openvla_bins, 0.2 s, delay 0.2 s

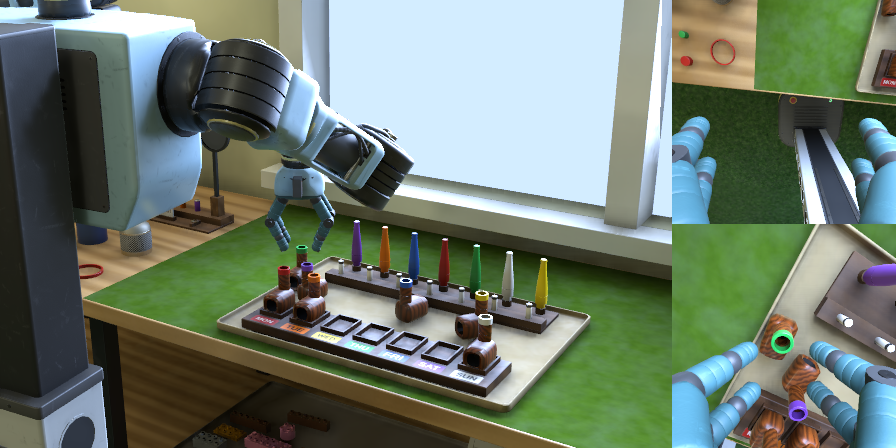R -59 27 1632, 1 95 32, 100 0 -5, 39, tips 19 -28 131, 19 28 131, -19 27 131, -19 -28 131. L -358 -154 1514, 1 94 33, 89 15 -43, 112, tips 19 66 131, 19 -66 131, -19 -66 131, -19 66 131. Base. Camera 1439, -1 -94 -33

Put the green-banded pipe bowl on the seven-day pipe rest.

128 136 131 128 128 128 44 128 125 128 128 132 128 128 133 128 128 124 128 128 128 128 128 128 128 255 128 128 128 128 128 128 128 128 128 128 128 128 128 128 128
